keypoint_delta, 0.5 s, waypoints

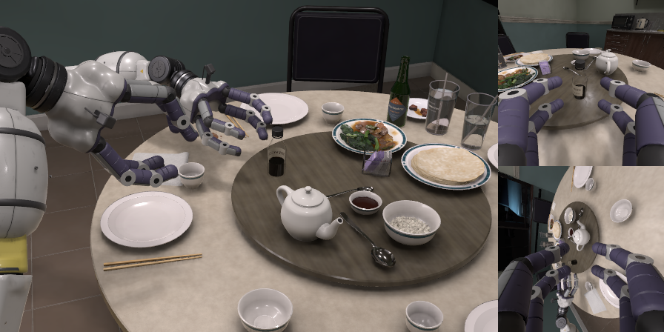R -146 568 953, 70 64 32, -47 75 -47, 49, tips 29 -37 235, 29 38 234, -29 38 234, -29 -38 234. L 3 806 1424, 72 26 -64, -66 0 -75, 85, tips 29 55 235, 29 -55 235, -29 -55 235, -29 55 235. Camera 1683, 0 54 84, 100 0 0

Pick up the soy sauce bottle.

R500500500501503493499498509t500500500i500500500m500500500r500499500 L536524472514500515487499484t500489500i500510500m500510500r500490500
